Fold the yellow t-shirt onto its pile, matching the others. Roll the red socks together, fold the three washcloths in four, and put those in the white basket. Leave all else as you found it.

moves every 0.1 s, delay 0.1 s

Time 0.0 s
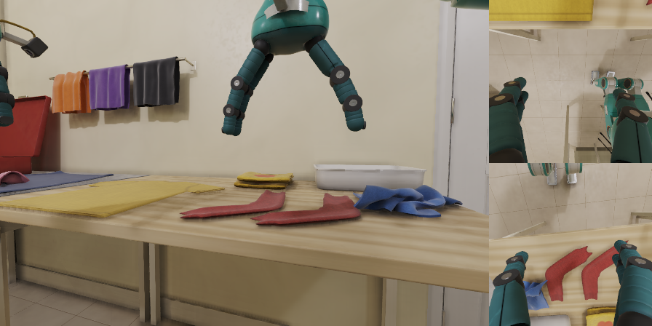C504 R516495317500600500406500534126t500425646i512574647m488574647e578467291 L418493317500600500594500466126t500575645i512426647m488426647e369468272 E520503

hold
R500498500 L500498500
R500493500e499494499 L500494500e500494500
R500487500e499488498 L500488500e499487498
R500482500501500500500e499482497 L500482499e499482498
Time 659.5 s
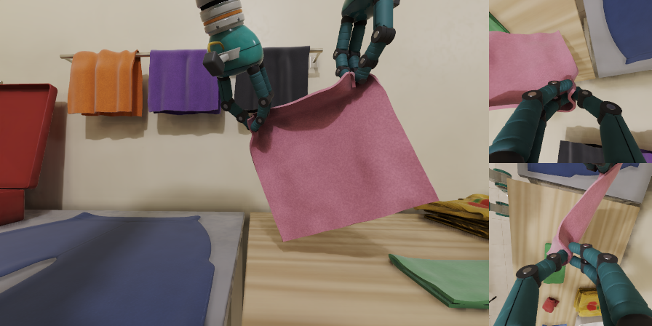C500 R542470331491598516485483597000t500489646i512505648m488505646e600430272 L502485344528580553411501545000t500508646i512495647m488496648e421414282 E506500

hold
hold
hold
hold
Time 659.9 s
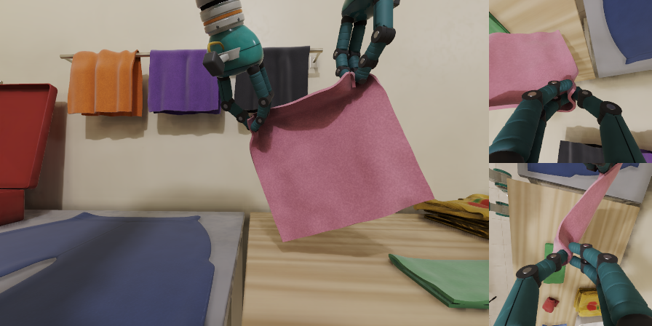C500 R542470331491598516485483597000t500489646i512505648m488505646e600430272 L502485344528580553411501545000t500508646i512495647m488496648e421414282 E506500

hold
hold
hold
hold
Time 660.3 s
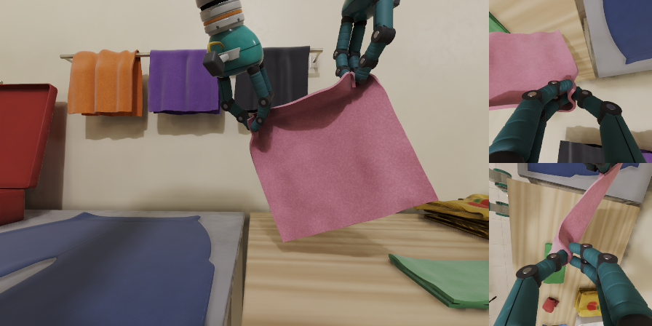C500 R542470331491598516485483597000t500489646i512505648m488505646e600430272 L502485344528580553411501545000t500508646i512495647m488495648e421414282 E506500

hold
L500500500500501501500
R501501501 L500500500500502501500e496505505
L500500501499503502500e494508507
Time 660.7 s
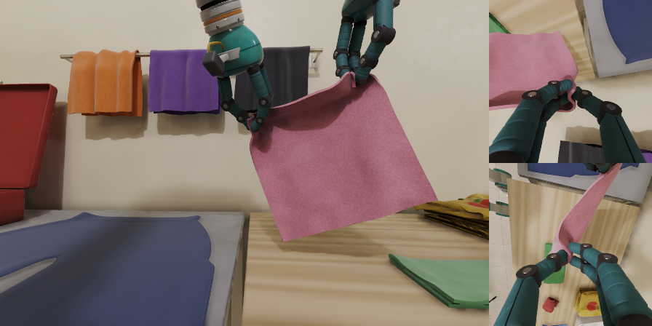C500 R542470331491598516485483597000t500489646i512505648m488505646e600430272 L502485344528580553411501546000t500508646i512495647m488496648e421414282 E506500

R501502502500501501500 L499500501499505503500
R502503502500502501500 L499499501499507504500e493511508
R503503503500502501500 L500498500499508504500e492514511
R503504504500502501500 L499499501499509505500e493515511
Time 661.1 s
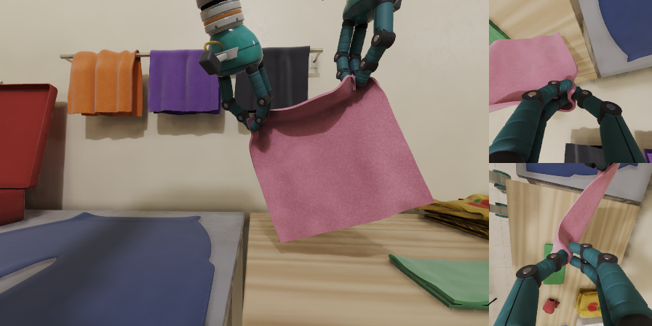C500 R543471332491598516486483598000t500489646i512505648m488505646e600430272 L502485344528582550415498552000t500508646i512495647m488496648e419418285 E506500

R504504504500503501500 L499499502499511506500e495515511
R504504503 L500499501499511506500e496515511
R503504504499502501500 L500498501499511506500
R504505504499503501500 L499499501498511506500e500509507
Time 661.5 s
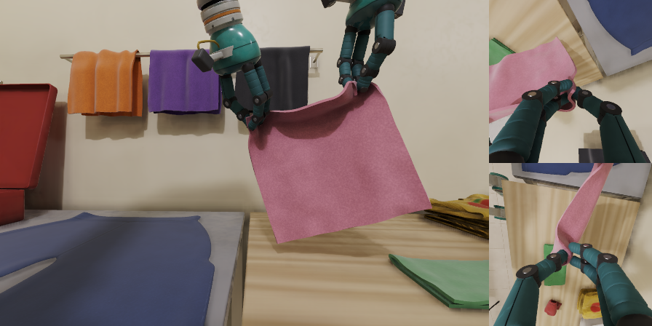C500 R544473333490598516490483598000t500489646i512505648m488505646e601431272 L501484345529585544424492565000t500508646i512495647m488496648e416425290 E506500

R504505504500503501500 L500499501498511506500
R504504503500503501500 L500499501499511506500
R503504503 L500498501499511506500
R503504504500502501500 L500498501499511506500
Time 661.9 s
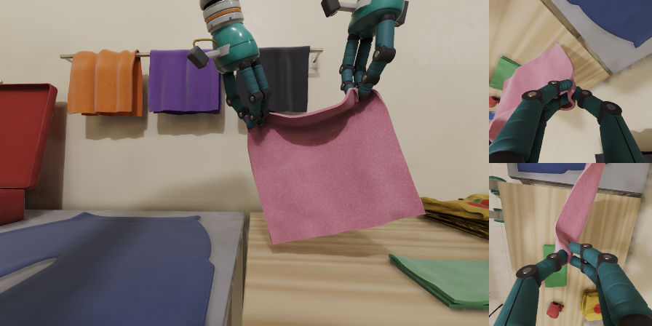C500 R546475335489598515495484599000t500489646i512505648m488505646e602433272 L501483345527589537438487577000t500508646i512495647m488496648e417428293 E506500

R503504504500503501500 L500498501499511506500
R504504504500503501500 L500499501498511506500
R504504504500503501500 L501499501498512506500
R504505504 L501499501499512506500
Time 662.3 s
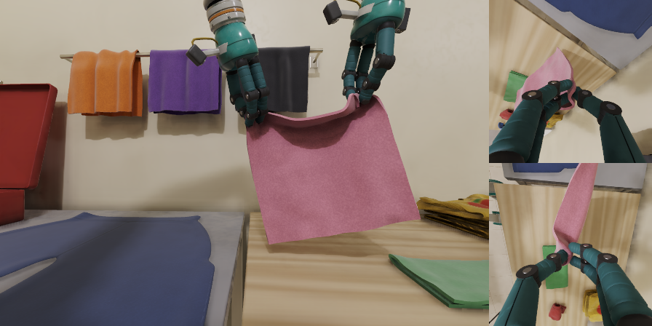C500 R547476336488598516499484599000t500489646i512505648m488505646e603434272 L501483345525592530453484587000t500508646i512495647m488496648e419429294 E506500

R503505503500502501500 L500498501499511506500
R503504503499503501500 L500498501499511506500e509499502
R504504504499503501500 L500499501499511506500
R503504504500503501500 L500499501499511506500
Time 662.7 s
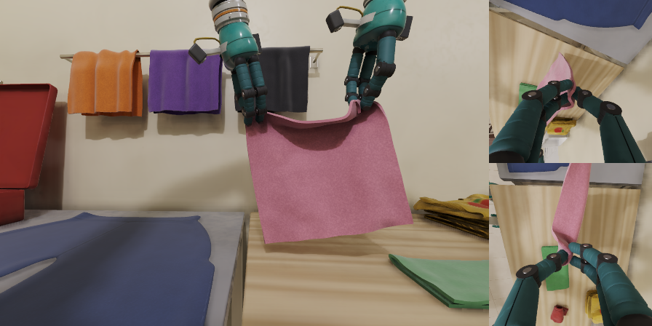C500 R549478338488598516503484599000t500489646i512505648m488505646e603435273 L501482346521595524471483594000t500508646i512495647m488496648e423430296 E506500

R503504503 L500499501498511506500
R503504503500502501500 L500499501498511506500
R504504504500503501500 L500499500499511506500
R504504504500503501500 L500498500499510506500
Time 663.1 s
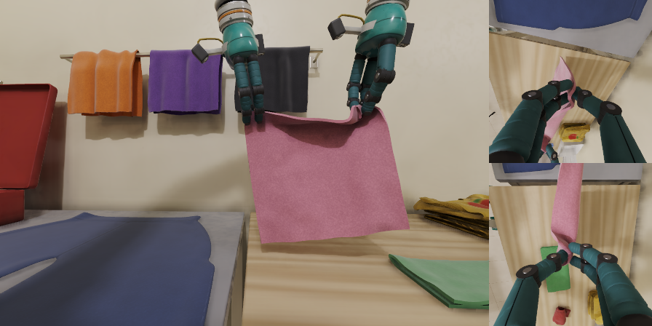C500 R550480340487598516506485599000t500489646i512505648m488505646e604436273 L501482346516597518489483598000t500508646i512495647m488496648e427431298 E506500

R503503503 L500499501499508505500
R502503502500502500500 L501500501499507504500
R502502502 L500499501500506503500
R501501501500501501500 L500499500500504502500
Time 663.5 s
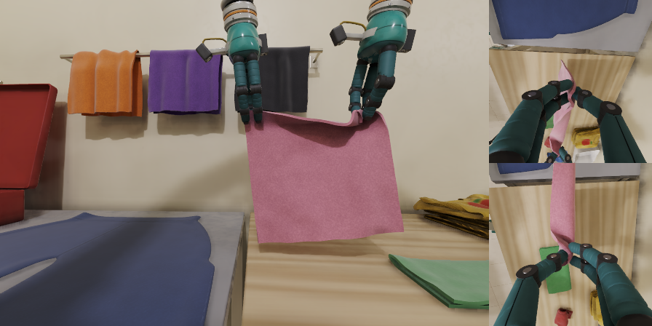C500 R551482341487598516510485598000t500489646i512505648m488505646e604437273 L501481346511598515503485599000t500508646i512495647m488496648e431432299 E506500

R501501501 L500500500500502501500
L500500500500501501500
Le501497498
hold
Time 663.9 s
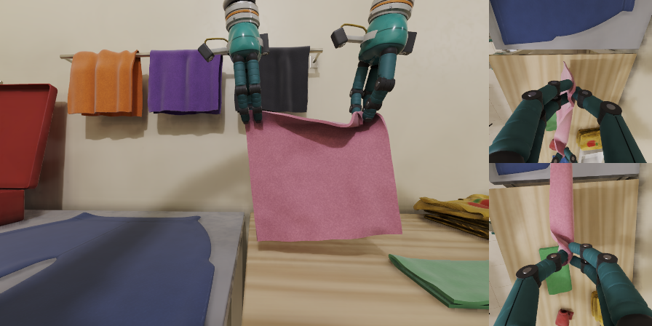C500 R552482342486598516511485598000t500489646i512505648m488505647e605437273 L501481346509599514508485599000t500508646i512495647m488496648e432432299 E506500

hold
hold
hold
hold
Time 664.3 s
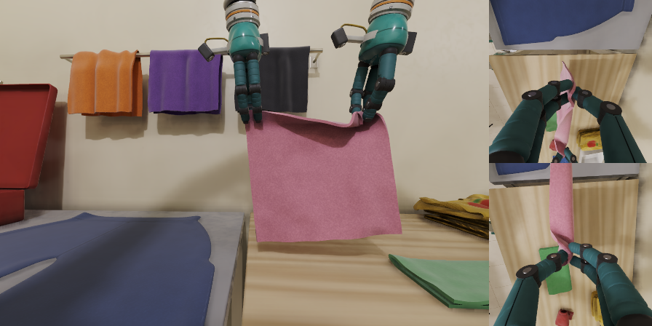C500 R552482342486598517511485598000t500489646i512505648m488505647e605437273 L501481346509599514508485599000t500508646i512495647m488496648e432431299 E506500

hold
hold
hold
hold
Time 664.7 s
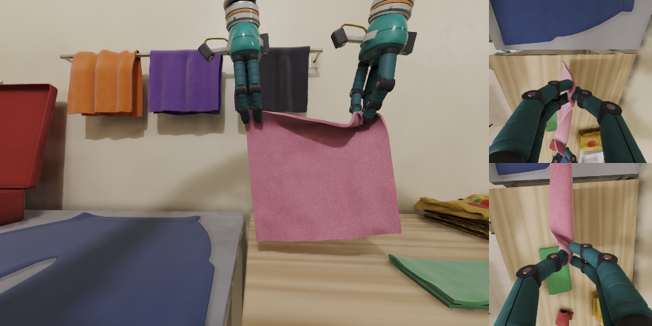C500 R552482342486598517511485598000t500489646i512505648m488505647e605437273 L501481346509599514508485599000t500508646i512495647m488496648e432431299 E506500

hold
hold
R500511500498500500500 L500506501498500500500
R500523501497500499500 L500513501497500500500
R500526502497500499500 L500516502497500500500
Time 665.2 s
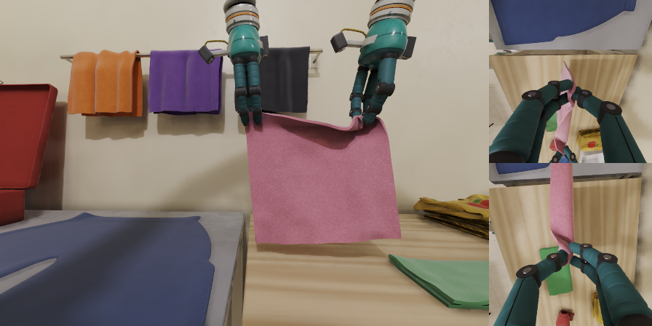C500 R552486341486598515511487598000t500489646i512505648m488505647e605438274 L501483346509599513508487599000t500508646i512495647m488496648e432432299 E506500

R500523501497500500500 L500514501498500500500
R500518500498500500500e499503503 L500512499498500501500
R500515498498500499500 L499511498
R499511495 L499509496499500500500
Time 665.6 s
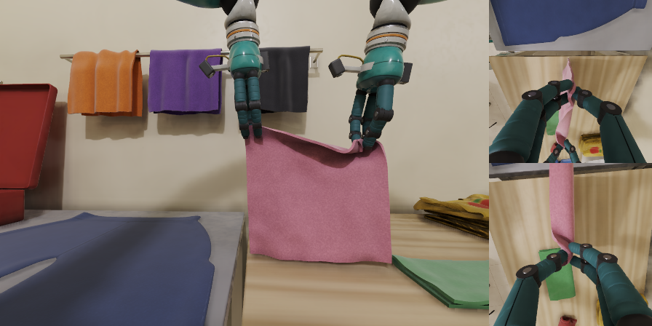C500 R552495342487599511511490599000t500489646i512505648m488505647e605441275 L501489346508599509508490599000t500508646i512495647m488496648e433435301 E506500

R499510492 L498508492
R500508488499499499500 L498508488499500500500e493498498
R500507485 L498507485e493496497
R499506484 L498507484e492497497
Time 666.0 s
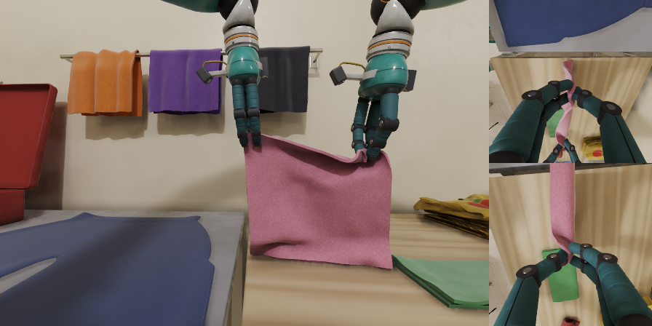C500 R551499337488599509510492599000t500489646i512505648m488505647e606442275 L500493342508599508508491599000t500508646i512495647m488496648e430435301 E506500

R498507484 L498507484e492498498
R498507485499500499500 L498507485499500500500e493499498
R499508486 L499508486
R499509487 L498509488499500500500
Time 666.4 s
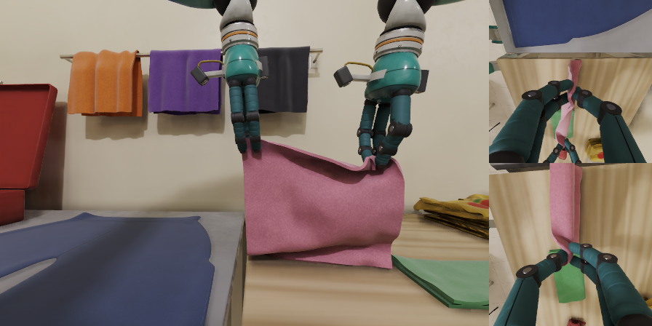C500 R551502330489599509510492599000t500489646i512505648m488505647e609442272 L500496335509599508508492599000t500508646i512495647m488496648e427434300 E506500

R499509488499500500500 L498509488499501500500
R499509489 L499510488
R499510489499500499500 L499510488499500500500
R499510488499500499500 L499509489
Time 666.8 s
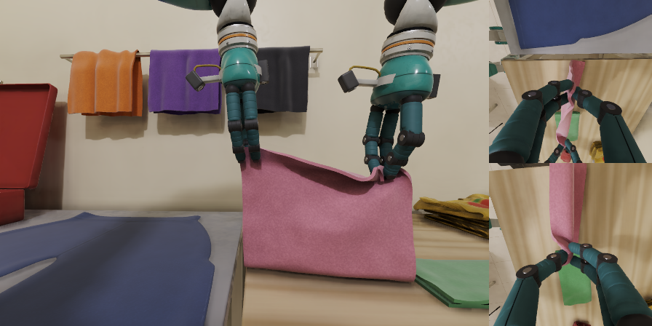C500 R550506325489599508510493599000t500489646i512505648m488505647e611443270 L499500330509599507509493599000t500508646i512495647m488496648e424435300 E506500

R499510489498500499500 L499509489499500500500
R499510489 L499510489498500500500
R499511489 L498511489e499500500
R500510490499500500500 L499511490
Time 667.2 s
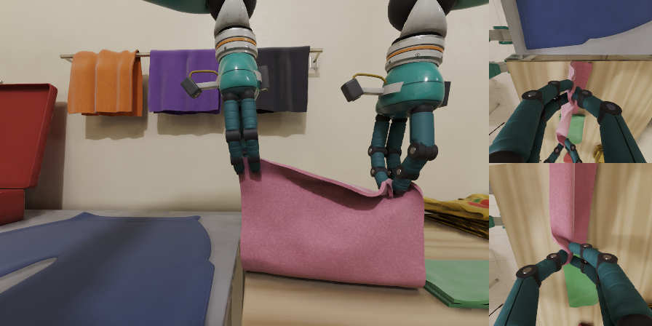C500 R550511320491599506510495599000t500489646i512505648m488505647e613444269 L499504325509600505509495599000t500508646i512495647m488496648e423436300 E506500

R500510490498500499500 L499510490499500500500
R499511490 L499511490498500501500
R499511491498500500500 L499510491
R499511491498500500500 L499510491498500500500
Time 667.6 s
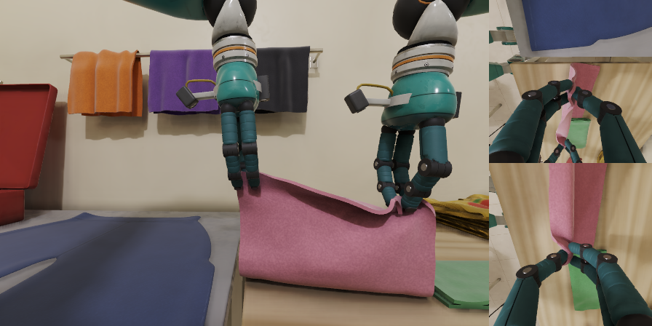C500 R549516315491600504509497600000t500489646i512505647m488505647e614445269 L498509320508600503509496600000t500508646i512495647m488496648e422437300 E506500

R499510491498500499500 L499511491498500500500
R499510492498500499500e499499501 L499511492498501500500
R500510493498500500500 L499510493498501500500
R500506495 L499506495498500500500
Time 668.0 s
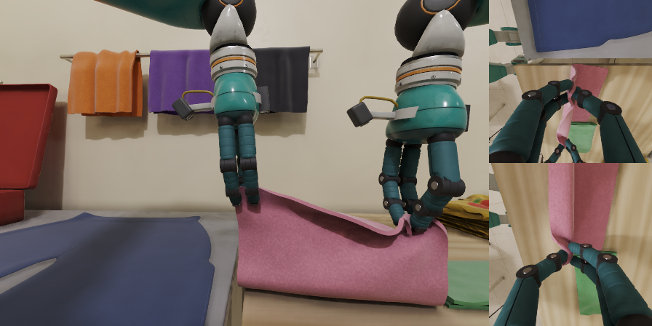C500 R549520312492600501509500600000t500489646i512505647m488505647e614446269 L498514317508600500509499600000t500508646i512495647m488496648e422438301 E506500

R500503498499500500500
L500500500
hold
hold
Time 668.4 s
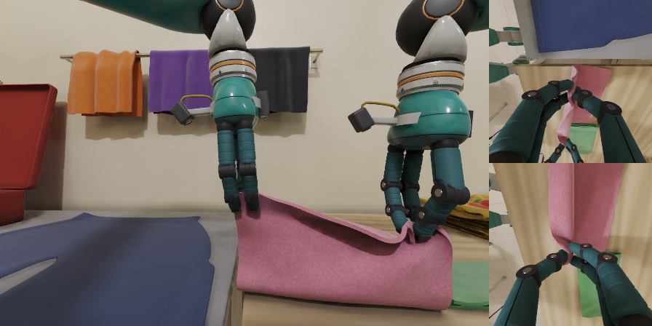C500 R549522311492600500509501600000t500489646i512505647m488505647e614447269 L498515316508600499509500600000t500508646i512495647m488496648e421439301 E506500

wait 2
R500502503500506500500 L501502505501506500500
R501505505500510499500 L502504510502511500500
R501507506500507499500 L503506512501508501500e506503503
R501507506500503500500 L503506511
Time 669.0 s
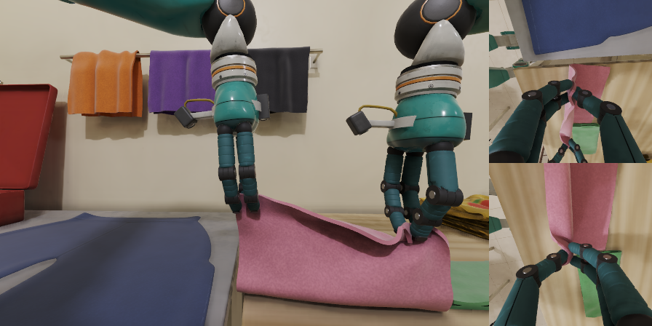C500 R549523312493600501518501598000t500489646i512504647m488505647e613447271 L498517319508600500519499598000t500508646i512495647m488496648e423441302 E506500

R502506506 L503505510
R501506505 L503506510
R501506505 L503507511
R501506506 L503507510
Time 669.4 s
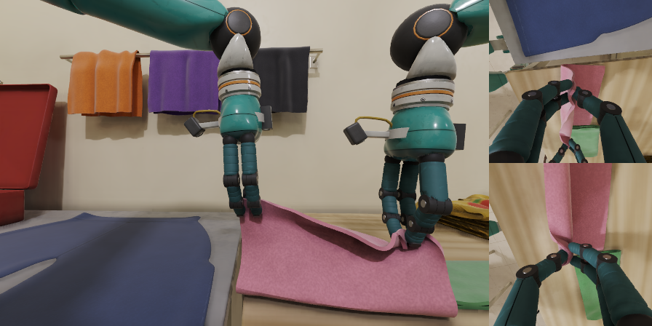C500 R549525314493600501520501598000t500489646i512504647m488505647e613448272 L499519323507600499520499598000t500508646i512495647m488496648e425443303 E506500

R501506506499500499500 L503507509
R501506506 L503507509500500500500
R501505506499500500500 L502508510499500501500
R501505506498500500500 L502508509
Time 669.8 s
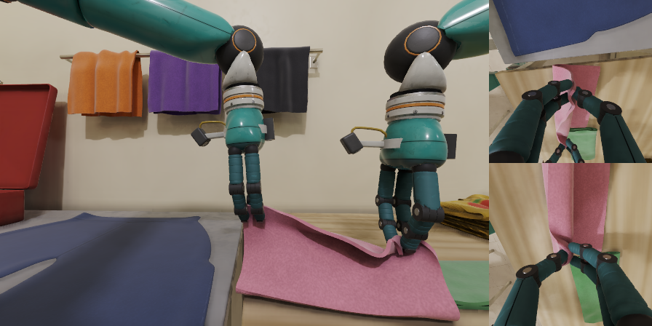C500 R550528317494600500519501598000t500489646i512504647m488505647e612449274 L501522327507600499520499598000t500508646i512495647m488496648e427445305 E506500

R501506506 L503508508499500500500
R500506505498500500500 L503509508499500500500
R500506505498500500500 L502509508
R501506505498500500500 L501508508499500501500e506502501
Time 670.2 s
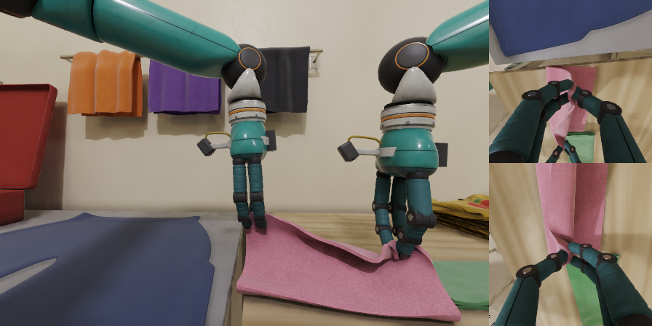C500 R550531319494600497519504598000t500489646i512504647m488505647e610451276 L502526331506600497520502598000t500508646i512495647m488496648e430449307 E506500

R501506504498500500500e496501504 L501508508
R500506504498500500500 L501508507499500500500
R499505504498500500500 L500509507498500500500
R500506504497500500500 L500510507
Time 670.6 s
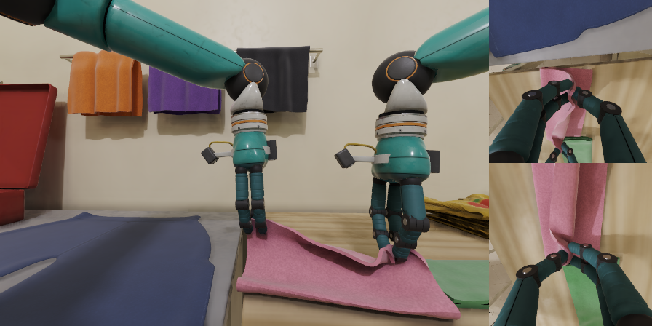C500 R550533321494600494519507598000t500489646i512504647m488505647e608452278 L502529334505600496520503598000t500508646i512495647m488496648e433451308 E506500

R501506504 L501510506498500501500
R501507503498499500500 L501509505
R500507503497500500500 L500510505498500500500
R500507503496500500500 L500510505498500500500
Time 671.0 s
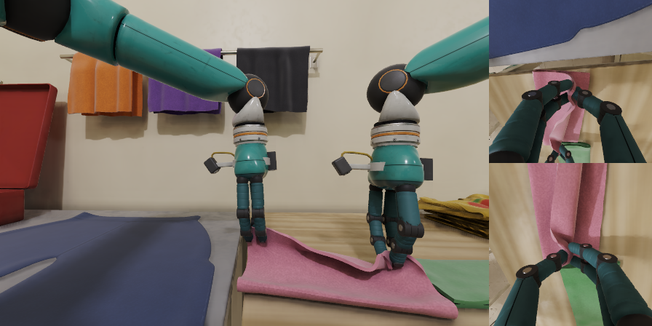C500 R551536323494599490519511598000t500489646i512504647m488505647e607454280 L502533337505600492520506598000t500508646i512495647m488496648e435455309 E506500

R500507503496500500500 L500510504
R500507502496500500500 L501510504499500501500
R500507502496500500500 L501511503498501501500
R500508502496500500500 L500510503498500500500
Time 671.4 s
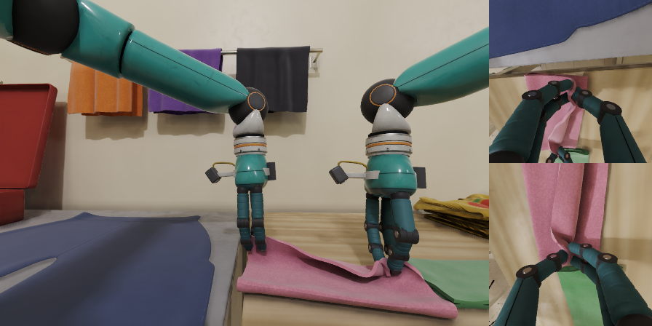C500 R551539324494599484519517597000t500489646i512504647m488505647e605456283 L503538338504599490520509598000t500508646i512495647m488496648e437459310 E506500

L499506502499500500500
hold
hold
hold
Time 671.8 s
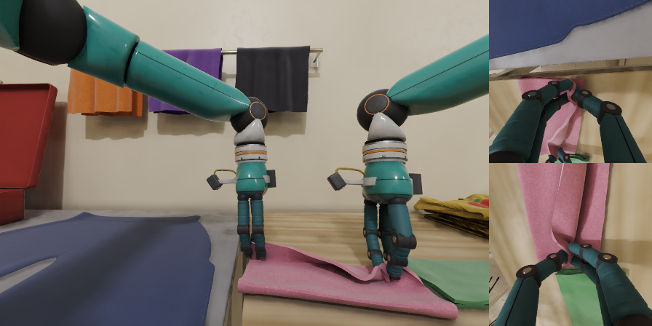C500 R551541324494598481519520596000t500489646i512504647m488505647e603458284 L502540339504599488520511597000t500508646i512495647m488496648e438461311 E506500

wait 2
L500500500
hold
R501500501t500515493i500488494m500489495
R501500503t500509495i500495496m500496497
R501499504t500500499i500506499m500505500
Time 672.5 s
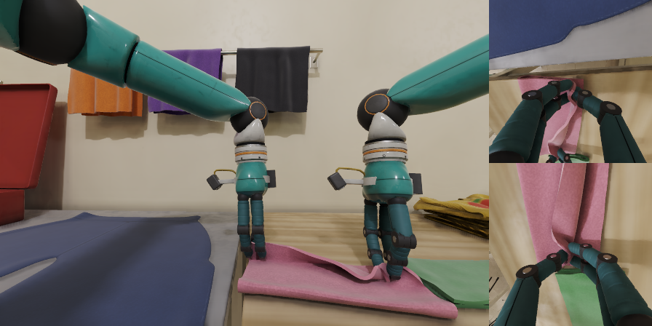C500 R551541325494598481519520596000t500489646i512504647m488505647e603458284 L502540339504599488520511597000t500508646i512495647m488496648e438461311 E506500

R501498504t500495500i500511500m500510500
R501498505t500495500i500509500
R500498505t500491500i500512500m500512500
R501499505t500495500i500506500m500506500
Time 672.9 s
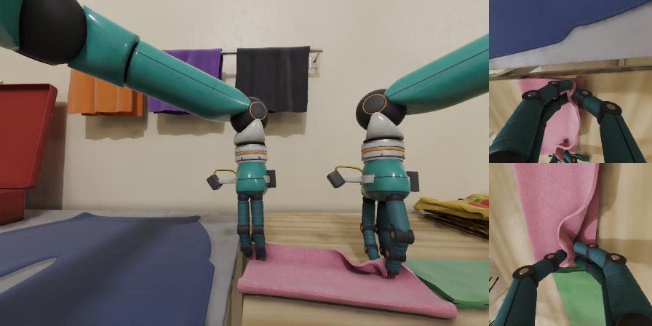C500 R551540327494598481519520596012t500485646i512514647m488514646e603458285 L502541339504599488520511597000t500508646i512495647m488496648e438461311 E506500

R503499508
R503499511
R503500512
R503500510
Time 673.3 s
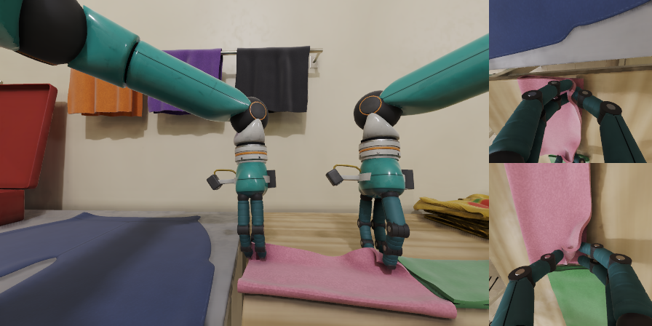C500 R552540331493598481519520596021t500481646i512518647m488518646e601459286 L502541339504599488520511597000t500508646i512495647m488496648e438461311 E506500

R502500505
hold
hold
R500499501501500500500 L501500501501500500500t500484492i500511495m500514494
R500499501502500500500 L501499502502500500500t500490495i500506497m500507496
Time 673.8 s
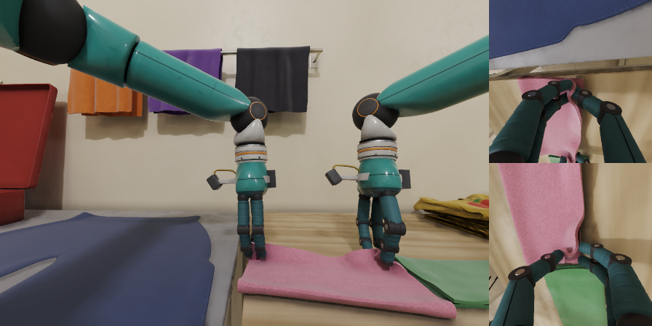C500 R553540332494598481519520596021t500481646i512518647m488518646e600460287 L502541339504599488520511597000t500508646i512495647m488496648e438461311 E506500

R501498501503500500500 L501498502503500500500t500504498i500494499m500494498
R502498502e501493497 L500498503503500499500t500508499i500490500m500489499
R502498503502500500500e500496499 L500498504503499499500t500510500i500489500m500488499
R502498504503500500500e502498498 L500499506502499500500e503496498
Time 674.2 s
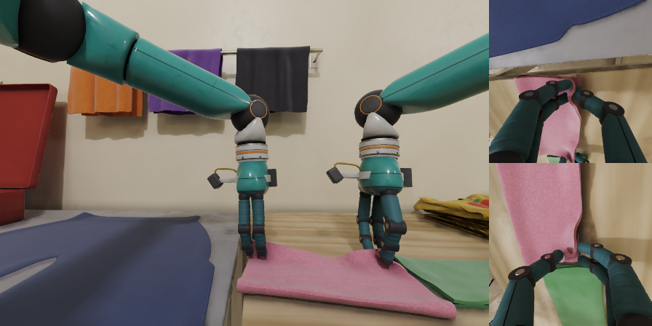C500 R554539333494599484519517597021t500481646i512518647m488518646e601458286 L503540340504600492520507598002t500511645i512491646m488492646e437460311 E506500

R505498504 L501499508502500500500t500503500i500497500m500497500
R506496506502500500500 L503498510503500500500
R507497507503500499500 L503499510503500500500t500499500
R507495508503500499500 L502496510503500499500t500497499i500502499
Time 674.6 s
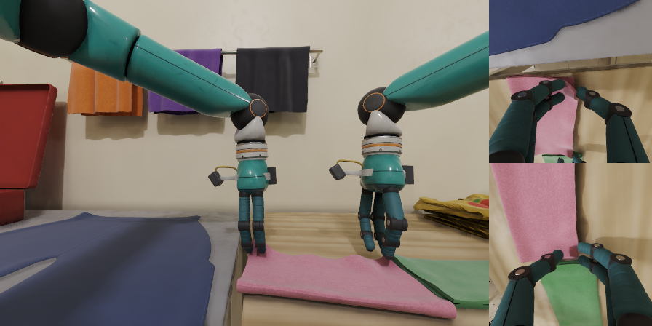C500 R555538335494599487519514597021t500481646i512518647m488518646e602458285 L503539344504600496520503598016t500517645i512484646m488484646e439459310 E506500

R507492506502500500500 L502493510503500499500t500493498i500505499m500504499
R508490505502500500500 L502489509503500500500t500500501i500501500m500500501
R509487503503500500500 L503486505503500500500t500502501i500499501
R510484501503500500500 L505483502m500499500
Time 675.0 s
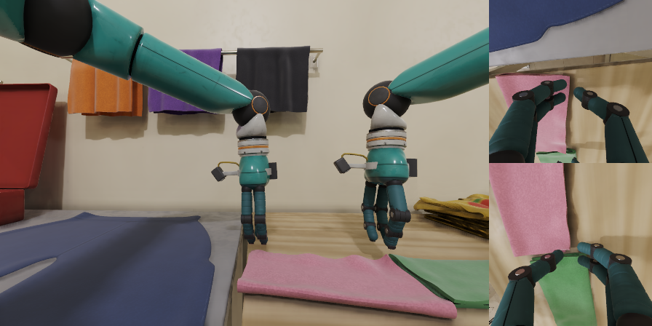C500 R559535338494599491519510598021t500481646i512518647m488518646e603457284 L504536348505600500520499598010t500513644i512487646m488486646e440458310 E506500

R512482499502500500500 L506481498502499500500
R513483498502500500500 L507481495503499500500
R509490498 L504488496
Le500494498
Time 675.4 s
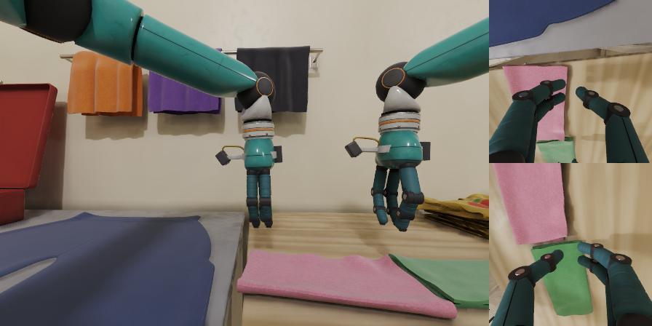C500 R564527338494600495519506598021t500481646i512518647m488518646e607454280 L507528348505600504519495598015t500517646i512485647m488485646e440454309 E506500

hold
hold
hold
hold
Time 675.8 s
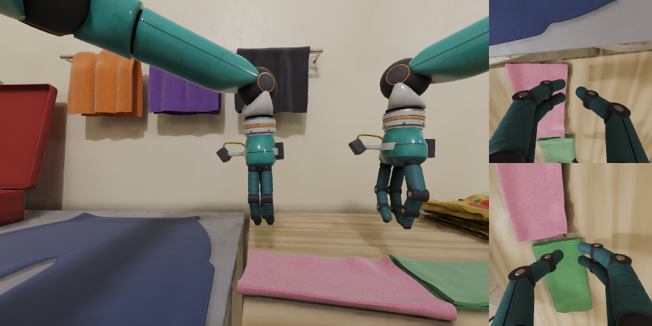C500 R564527338494600495519506598021t500481646i512518647m488518646e608454279 L507528347505600504519495598015t500517646i512485647m488485646e440453309 E506500

R500500500500499500500t500491500i500508500m500508500 L501499500t500508500i500492500m500491501
R501500499500498500500t500483500i500517500m500517500 L501499499500498500500t500517500i500483500m500483501
R503500499501497500500t500481500i500518500m500519500 L502500499500497500500t500521500i500478500m500478500
R503500499501495500500t500487500 L502500498500496500500
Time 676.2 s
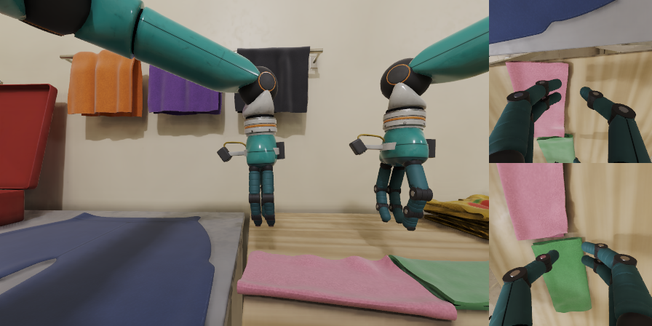C500 R565527338494600495517505598041t500470646i512528647m488528647e608454279 L507528347505600504517495598035t500527646i512475647m488475647e441453309 E506500

R504500498500494500500i500507500m500507500 L503500497500494500500
R505500497500493500500 L503500497499493500500
R506500497500491500500 L504501496499491500500i500499500
R507500497501489499500 L505501496499490500500
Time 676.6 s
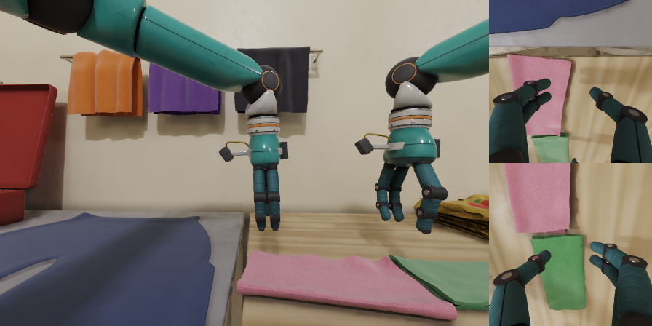C500 R567527337495600496507505600059t500461646i512538647m488538647e609454278 L509528346505600504508495600059t500539646i512462647m488462646e442452309 E506500

R508500497501487499500 L505500495500489500500
R508500496501486500500e505498494 L506500495500487500500
R508500496500487500500 L506500494499487500500
R508500497500487500500 L506500494499488500500e507495498
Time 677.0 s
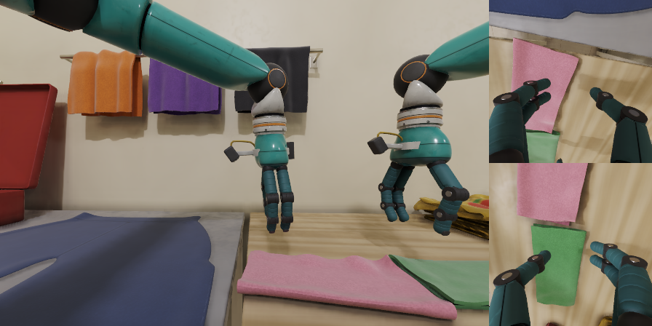C500 R570527335496600496487504599060t500461646i512538647m488538647e611454276 L511528344504600505489496599059t500539646i512462647m488462646e444452308 E506500

R508501497501486500500 L506500495499488500500e507493497
R509501496501486500500 L506501494499487500500
R508501496501487500500 L506501494499487500500
R508501496501487500500 L506501495499488500500
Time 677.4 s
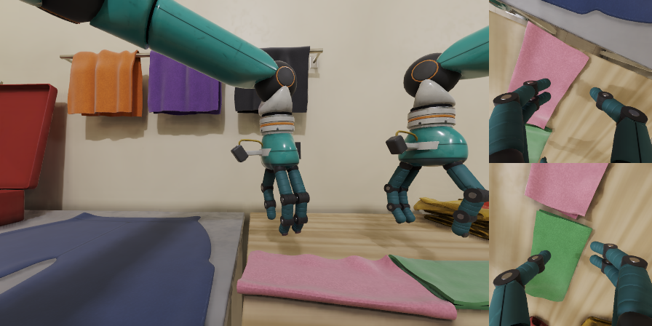C500 R574527334497600496467503594060t500461646i512538647m488538647e613454274 L514528341503600504470497595059t500539646i512462647m488462646e447450308 E506500

R508501497500486499500 L506501495499488500500
R508502497500486499500 L506501494500487500500
R508502497501487500500 L505501494500487500500
R508501496501487500500 L505501494499487500500
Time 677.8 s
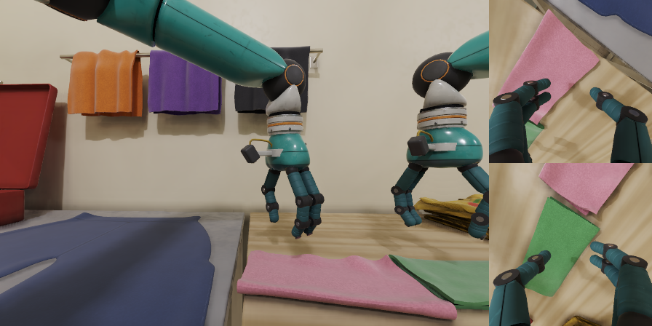C500 R577528332498600496448502585060t500461646i512538647m488538647e616455272 L516529339502600504452497588059t500539646i512462647m488462646e449449307 E506500

R508501497501486500500 L506501494499488500500
R507502497500486500500 L506501494499488500500e508495497
R507502497500487500500 L506501494499487500500
R508502497501487499500 L506501495499487500500
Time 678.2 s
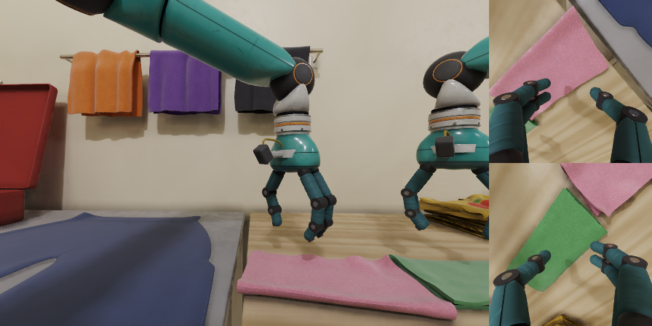C500 R581529331499600497431501573060t500461646i512538647m488538647e618456269 L519529336501600503436499577059t500539646i512462647m488462646e452448306 E506500

R508502497501486499500e503498495 L506502495499488500500
R507502497501486500500 L506502494499488500500
R508502497501487500500 L505502494499487500500
R508503497500487500500 L505502494500487500500
